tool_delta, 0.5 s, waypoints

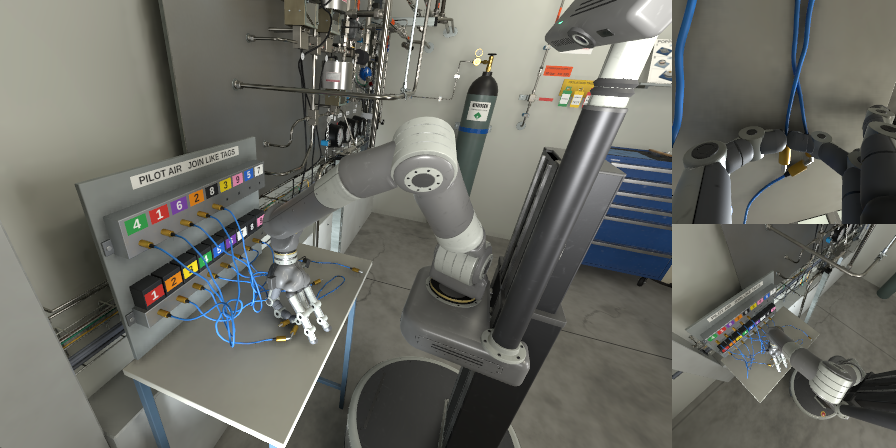R -91 616 625, 7 98 -21, 84 -17 -51, 0, tips 0 -9 157, 30 103 173, 0 12 159, -30 101 173. Camera 1353, 3 45 89, 100 -6 0

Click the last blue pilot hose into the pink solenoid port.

R497505475500500500501t500508496i500505497m500488494r500494503
